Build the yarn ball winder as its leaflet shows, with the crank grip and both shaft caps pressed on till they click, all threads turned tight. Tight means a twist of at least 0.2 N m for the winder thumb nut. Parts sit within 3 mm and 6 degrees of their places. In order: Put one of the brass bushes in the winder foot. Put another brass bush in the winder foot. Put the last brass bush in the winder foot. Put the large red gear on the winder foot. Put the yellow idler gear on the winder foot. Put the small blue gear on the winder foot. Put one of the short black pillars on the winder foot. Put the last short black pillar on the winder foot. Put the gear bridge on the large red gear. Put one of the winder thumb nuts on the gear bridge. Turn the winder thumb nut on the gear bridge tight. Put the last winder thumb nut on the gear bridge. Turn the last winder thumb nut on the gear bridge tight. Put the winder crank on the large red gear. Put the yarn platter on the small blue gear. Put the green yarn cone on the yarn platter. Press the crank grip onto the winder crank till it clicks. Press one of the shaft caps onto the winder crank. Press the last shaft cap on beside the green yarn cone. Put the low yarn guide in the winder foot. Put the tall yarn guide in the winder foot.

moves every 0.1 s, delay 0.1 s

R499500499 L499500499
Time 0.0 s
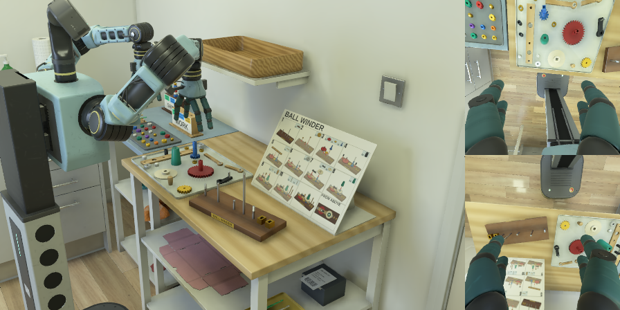C523 R471629612499600500436500577112t519434631i519566631m481566631r481434631e465565536 L423629682500600500564500423112t519566631i519434631m481434631r481566631e354587714

R499502499 L499502499
R499509499e501509501 L499509499e501509500
R499519500e501517501 L499519500e500518500
R499528500e501525502 L499528500e500527501
R499531500e501528502 L499532500e500530501
R499531499e501529501 L499531500e500530501
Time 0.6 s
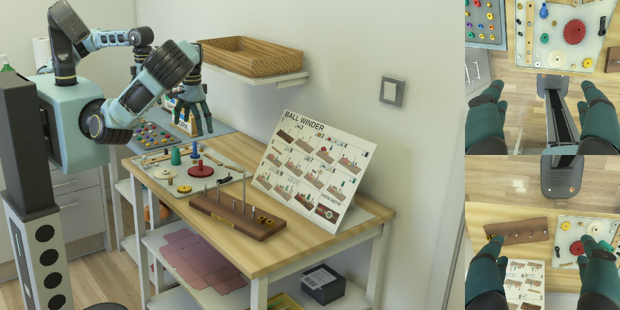C523 R471633612499600500436500577112t519434631i519566631m481566631r481434631e465569536 L423633682500600500564500423112t519566631i519434631m481434631r481566631e354591714

R499529499e500529501 L499529499e500529500
R499525499e499529500 L499524499e501528499
Re499523500 L499516499e501521499
hold
hold
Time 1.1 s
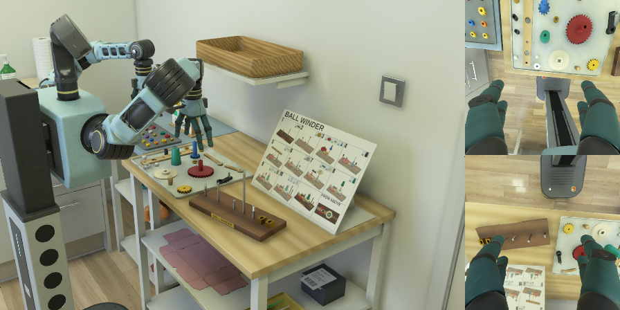C523 R471644612499600500436500577112t519434631i519566631m481566631r481434631e465579536 L423644682500600500564500423112t519566631i519434631m481434631r481566631e354602714

hold
hold
hold
Le504509503
Le507517505
Le510524507
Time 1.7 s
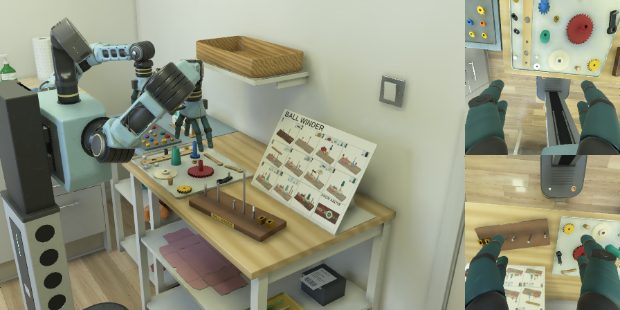C523 R471645612499600500436500577112t519434631i519566631m481566631r481434631e465581536 L423644682500600500564500423112t519566631i519434631m481434631r481566631e355605714

L497500501e509527507
L489500506e498523507
L477500512
L462500521
L449500529
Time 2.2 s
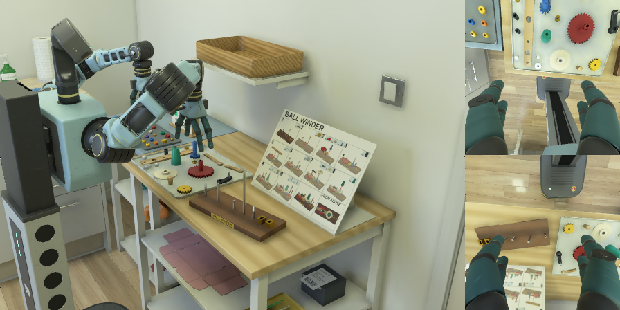C523 R472645612499600500436500577112t519434631i519566631m481566631r481434631e465581536 L421644683500600500564500423112t519566631i519434631m481434631r481566631e355612716

L441500534
L437500536
L436500536
L436500537
L436500536
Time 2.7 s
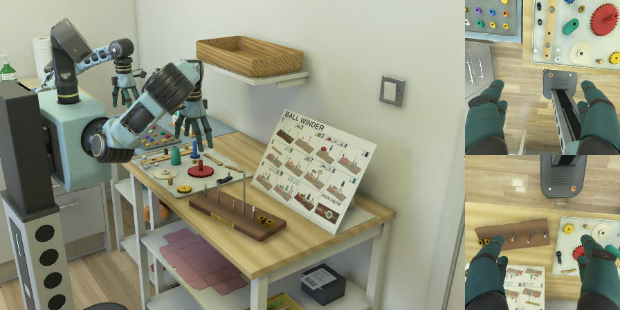C523 R471645612499600500436500577112t519434631i519566631m481566631r481434631e465581536 L398645697501600500564499423112t519566631i519434631m481434631r481566631e326619715

L438499535
L450499527
L465499519
L477501512
L484501508
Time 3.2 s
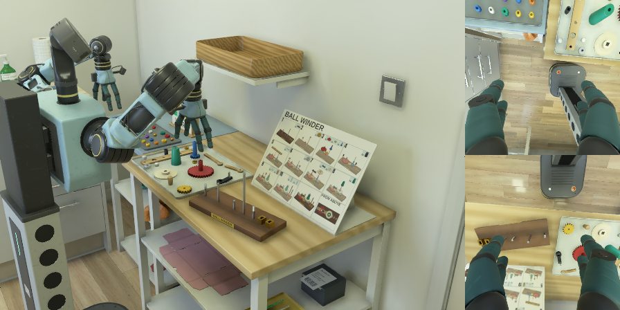C523 R471645612499600500436500577112t519434631i519566631m481566631r481434631e465581536 L379644708501600500564499423112t519566631i519434631m481434631r481566631e311624709

L486500507
L486499506e490501493
L486498507e490500492
L485499508e488500490
Re500498501 L486499507e485491487
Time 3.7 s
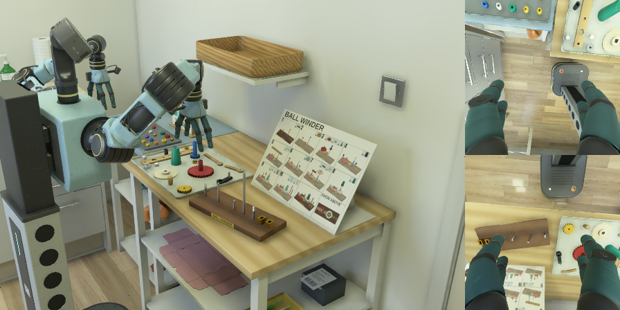C523 R471645612499600500436500577112t519434631i519566631m481566631r481434631e465581536 L373645711500600500564500423112t519566631i519434631m481434631r481566631e306625706

L489500505
hold
hold
hold
L500499499
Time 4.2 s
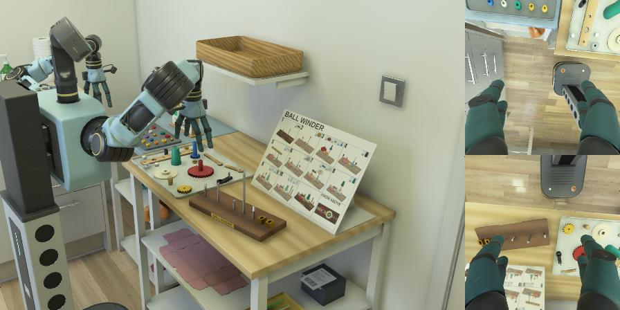C523 R471645612499600500436500577112t519434631i519566631m481566631r481434631e465580536 L370645713500600500564500423112t519566631i519434631m481434631r481566631e302623702

hold
hold
hold
R502499496500501499500
R506498491501503499500
R512496484501506498500
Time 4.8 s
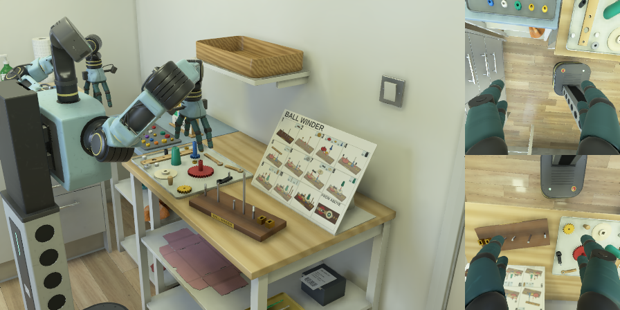C523 R472645612500600500437500577112t519434631i519566631m481566631r481434631e465581535 L370645713500600500564500423112t519566631i519434631m481434631r481566631e302622702

R518494476501509497500e491507478
R522493468502512497500e486508471
R525493460502514497500e483512465
R525494455504516498500e483517459
R523497451504517499500e483524456
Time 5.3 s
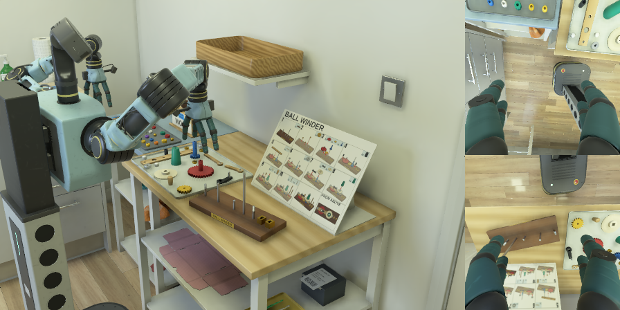C523 R479643602503600502447500585112t519434631i519566631m481566631r481434631e461585524 L370645713500600500564500423112t519566631i519434631m481434631r481566631e302623703

R520502450505517501500e484531455
R514508453506515503500
R509514459506512505500
R502520468507508506500e496551467
R496524478506504507500e503555475
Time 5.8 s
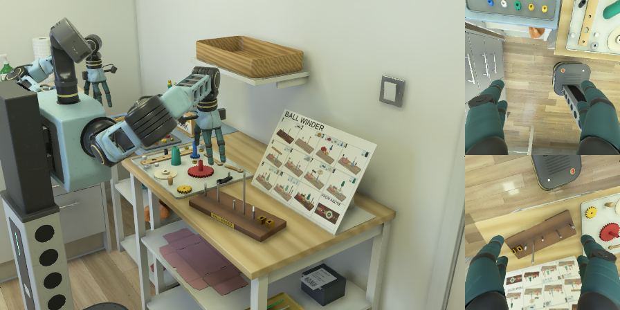C523 R486644586502600509464492593112t519434631i519566631m481566631r481434631e457596510 L370644713500600500564500423112t519566631i519434631m481434631r481566631e302623703

R491526489505500507500e510557483
R487526500504495507500e518555495
R485525510502491505500e524551503
R483522516500488503500e529544512
R482518520497485501500e531534517
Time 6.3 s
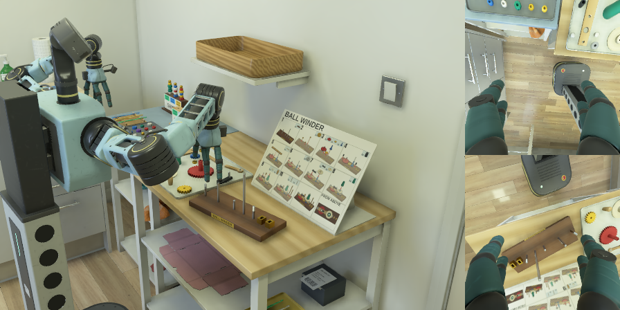C523 R483653581492598517466482592112t519434631i519566631m481566631r481434631e459616503 L370644713500600500564500423112t519566631i519434631m481434631r481566631e302623703

R482514521495484498500e531525523
R484510520494484496500e529517525
R486508518493485494500
R488505514493486494500
R491503511493488493500
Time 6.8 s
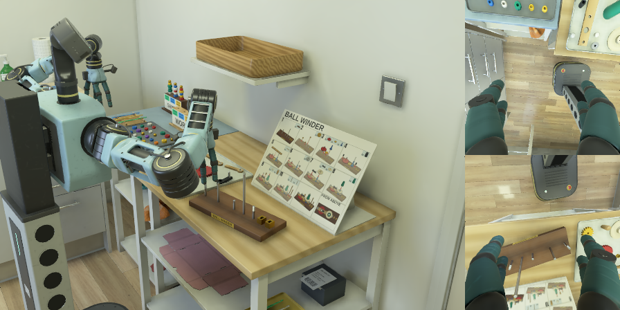C523 R477659589492599508447489584112t519434631i519566631m481566631r481434631e473627513 L370644713500600500564500423112t519566631i519434631m481434631r481566631e302623703

R493502508494490493500
R495501506495493494500
R497501503496495496500
R498500501498497497500
Re500490501
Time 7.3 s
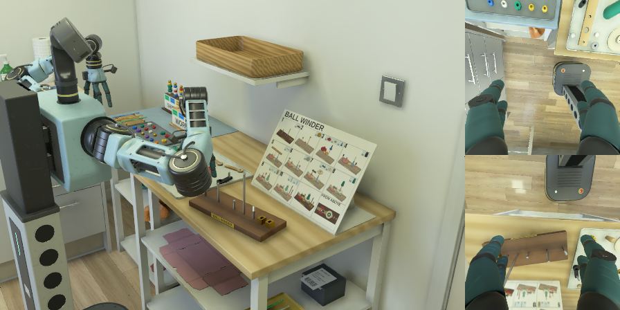C523 R475660592499600500437499578112t519434631i519566631m481566631r481434631e478630520 L370645713500600500564500423112t519566631i519434631m481434631r481566631e302623702

Re499490499
hold
Re499490498
Re499490498
Re499490498
Re499490498
Re499490498
Re499489498
R499499499
hold
hold
R499500499
Re498489498
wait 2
